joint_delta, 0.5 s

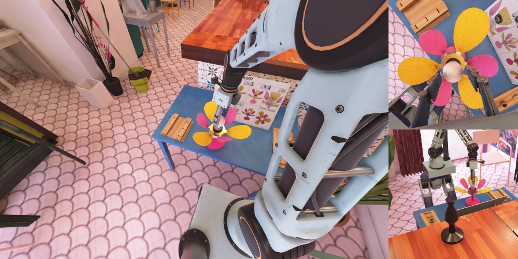R joints -37 17 -13 114 6 49 128, 414 187 234, 0 1 -100, 95 -31 0, 65. Torso joints 346. Base. Camera -13 161 731, 53 20 -83, 36 -93 0

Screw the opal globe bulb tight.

R562465482463478470358500 B500500500
